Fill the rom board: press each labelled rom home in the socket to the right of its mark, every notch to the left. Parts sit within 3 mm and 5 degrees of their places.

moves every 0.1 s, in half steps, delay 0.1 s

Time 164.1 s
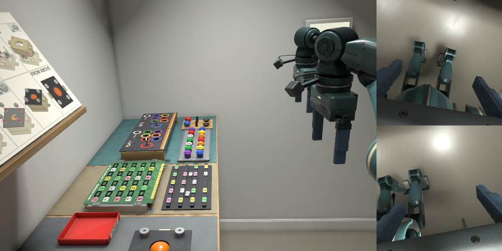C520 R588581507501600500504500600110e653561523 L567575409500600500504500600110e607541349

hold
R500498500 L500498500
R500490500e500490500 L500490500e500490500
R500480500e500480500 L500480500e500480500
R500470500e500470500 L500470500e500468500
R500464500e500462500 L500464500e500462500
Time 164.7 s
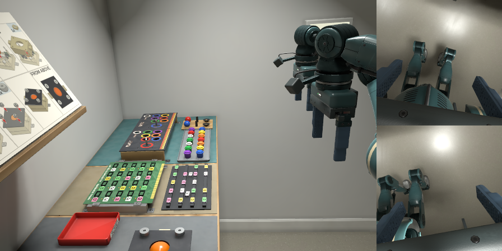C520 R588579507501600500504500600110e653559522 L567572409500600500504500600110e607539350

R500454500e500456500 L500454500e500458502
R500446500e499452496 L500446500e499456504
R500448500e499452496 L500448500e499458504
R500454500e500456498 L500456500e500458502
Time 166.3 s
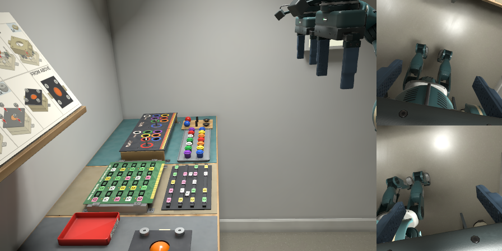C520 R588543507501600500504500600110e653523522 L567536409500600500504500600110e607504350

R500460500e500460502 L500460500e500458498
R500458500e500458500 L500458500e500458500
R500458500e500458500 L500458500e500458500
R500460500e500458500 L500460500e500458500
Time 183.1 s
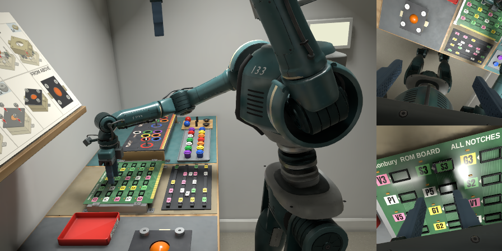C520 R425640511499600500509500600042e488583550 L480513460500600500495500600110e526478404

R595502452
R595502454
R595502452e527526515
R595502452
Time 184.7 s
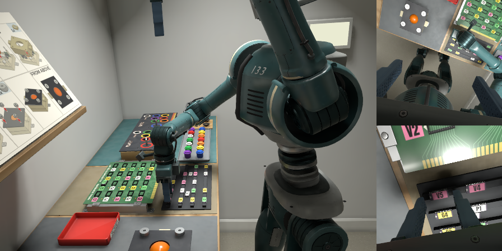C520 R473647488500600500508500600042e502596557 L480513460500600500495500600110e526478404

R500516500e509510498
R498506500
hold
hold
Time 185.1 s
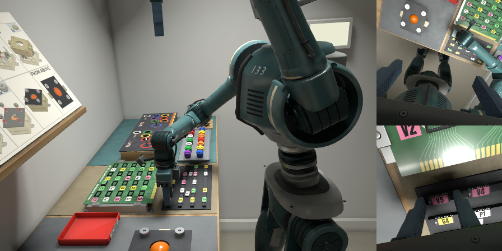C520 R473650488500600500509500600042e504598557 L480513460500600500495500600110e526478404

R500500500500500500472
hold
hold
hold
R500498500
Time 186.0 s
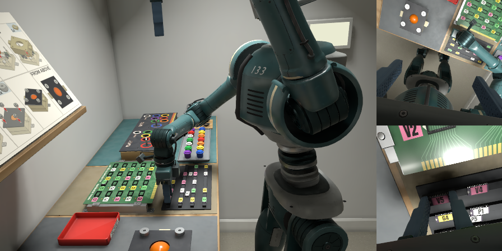C520 R472647488500600500509500600030e503597557 L480513460500600500495500600110e526478404

R426462518
R409480522
R400492524
R400498524e471482475
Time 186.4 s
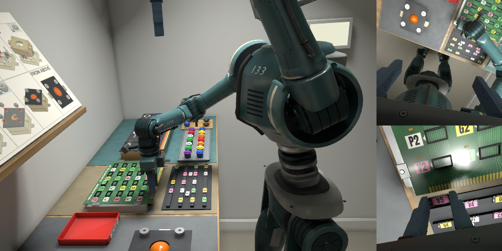C520 R458640491500600500509499600030e497591555 L480513460500600500495500600110e526478404

R400502524e472484469
R402506522
R420512518500500502500
R446518512
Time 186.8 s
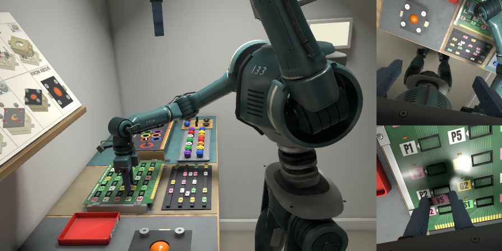C520 R437640496501600500509500600030e491587549 L480513460500600500495500600110e526478404

R471514508
hold
hold
hold
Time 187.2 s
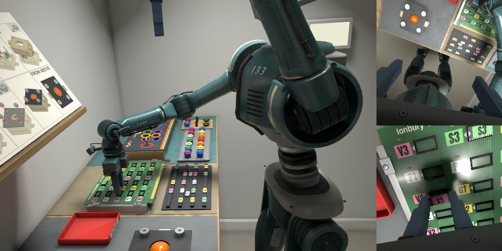C520 R430642498500600500509500600030e488586545 L480513460500600500495500600110e526478404

R500508500
R499516498500498502500
R499516498
R500514500
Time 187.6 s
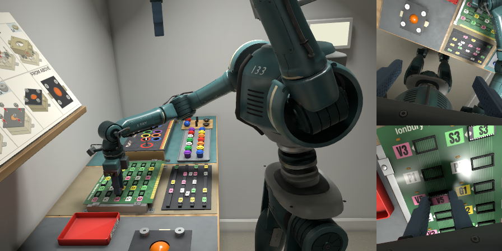C520 R430644498500600500508500600030e489586545 L480513460500600500495500600110e526478404

R500520500
R500528500
R500530500
R500524500
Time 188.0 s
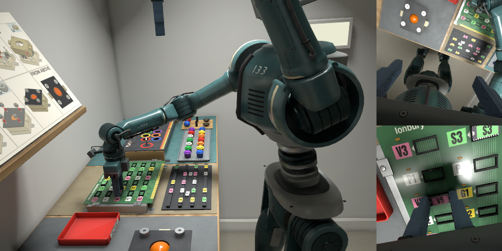C520 R430646498499600500508500600031e489587545 L481512460500600500495500600110e526478404

R500512500
R502498500
R500494500
hold
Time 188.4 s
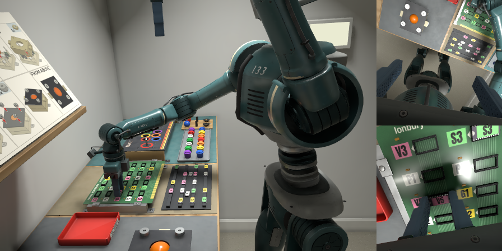C520 R430646498499600500508500600030e489587545 L480513460500600500495500600110e526478404

hold
hold
R500494500500500500512
hold
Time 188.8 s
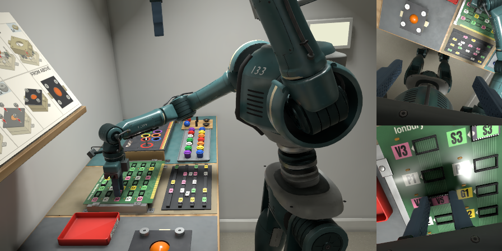C520 R430646498499600500508500600030e489587545 L480513460500600500495500600110e526478404

hold
R502500500
R502500500
R502490500
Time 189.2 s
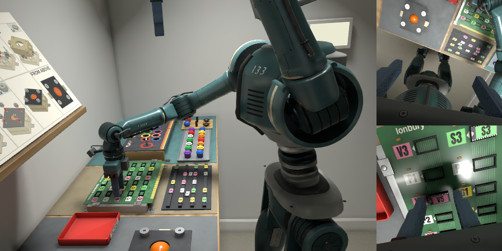C520 R430645498499600500508500600042e489586545 L480513460500600500495500600110e526478404

R506480499
R532478503
R566486507e530516546
R590494511e542522557
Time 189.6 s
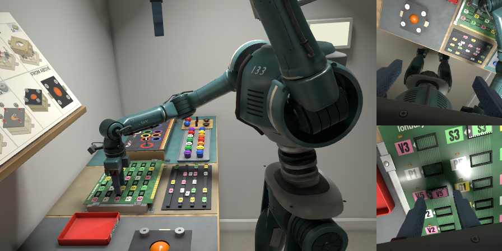C520 R432641498499600500508500600042e489586548 L480513460500600500495500600110e526478404

R596498510e546520556
R600500511
R600502511
R602508512
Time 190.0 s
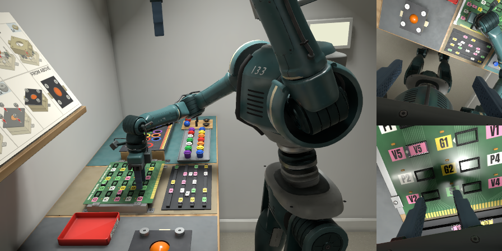C520 R452640500498600500508500600042e499590560 L480513460500600500495500600110e526478404

R596514510501502496500
R576524508
R550526506
R524520504
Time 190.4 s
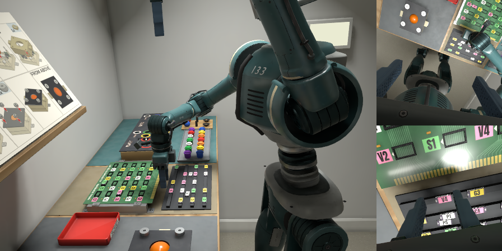C520 R471643502499600500509500600042e507591568 L480513460500600500495500600110e526478404

hold
hold
hold
R500514500
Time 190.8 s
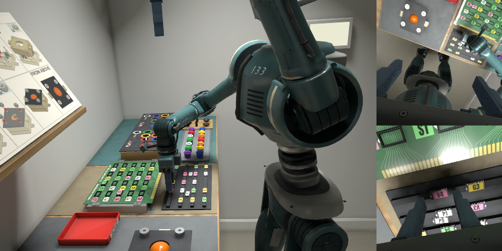C520 R474645503500600500509500600042e509592569 L480513460500600500495500600110e526478404

R500528500500498500500
R502528500
R500516498
hold
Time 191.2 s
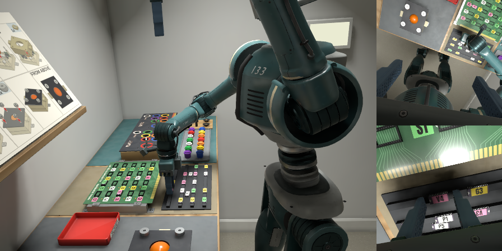C520 R474649503500600500508500600042e510593569 L480513460500600500495500600110e526478404

R500502500
R500500502500500500472
hold
R500500500
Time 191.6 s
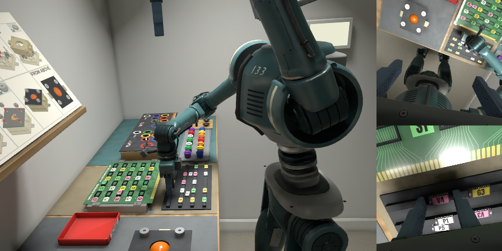C520 R474650503500600500508500600037e510593569 L480513460500600500495500600110e526478404

hold
R500498500
R500486500
R497470503
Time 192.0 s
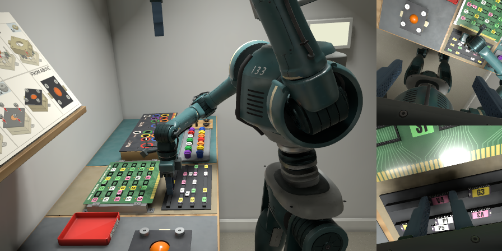C520 R474650503500600500508500600030e510593569 L480513460500600500495500600110e526478404

R484456523
R467450546e502472525
R449462568e507468530
R440480582e511468531
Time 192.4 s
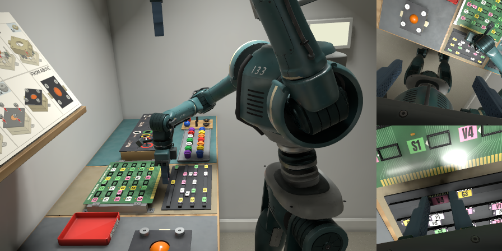C520 R469641509500600500508500600030e510589572 L480513460500600500495500600110e526478404

R434494589
R437504586
R449512570500500502500
R463516551
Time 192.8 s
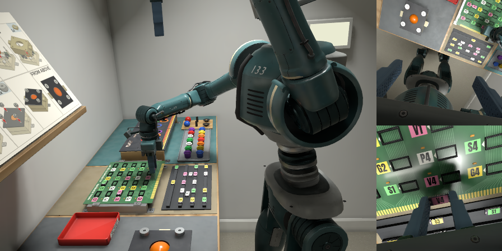C520 R456640527501600500508500600030e511583577 L480513460500600500495500600110e526478404

R481514526
hold
hold
hold
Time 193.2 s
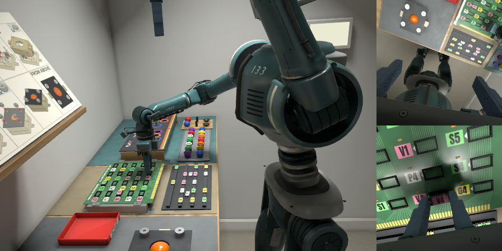C520 R452643532500600500508500600030e512582578 L480513460500600500495500600110e526478404

R500500500
hold
R498506500
R499514498502502500500
R500516498
R500516500
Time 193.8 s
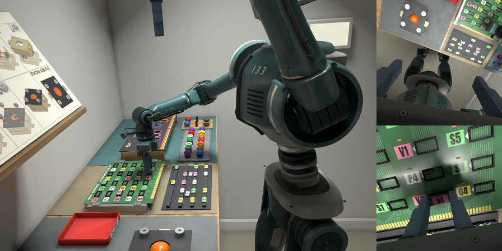C520 R452644532500600501509500600030e512583578 L480513460500600500495500600110e526478404

R500520500
R500528500
R500530500
R500524500
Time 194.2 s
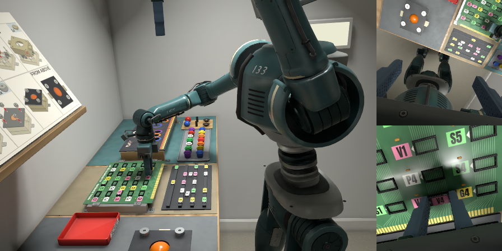C520 R452646532499600501509499600031e512583577 L481512460500600500495500600110e526478404

R500510500
R500496500
R500494500
hold
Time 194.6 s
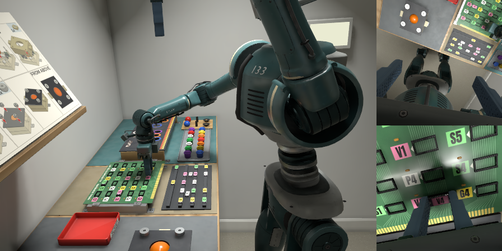C520 R452646532500600501509499600030e512583578 L480513460500600500495500600110e526478404

hold
hold
R500492500500500500512
hold
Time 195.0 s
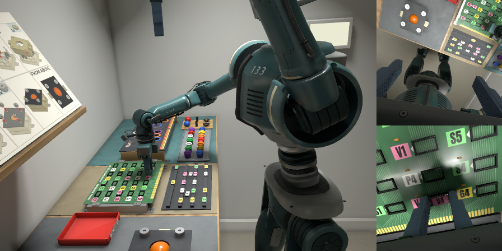C520 R452646532500600501509499600030e512583578 L480513460500600500495500600110e526478404

hold
hold
hold
R500490500
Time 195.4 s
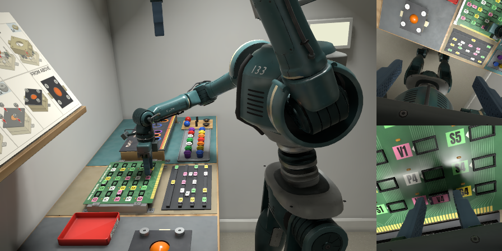C520 R452644532500600500509500600042e512583578 L480513460500600500495500600110e526478404

R505480495
R534478479
R564486462
R588498449
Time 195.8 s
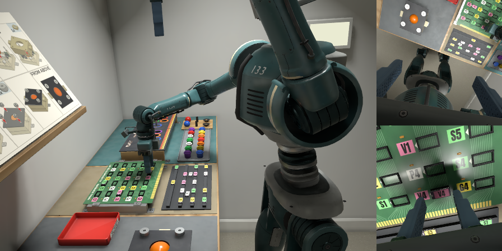C520 R455641530499600500509500600042e512582579 L480513460500600500495500600110e526478404

R591508443
R575522454499498498500
R549530468
R524522485
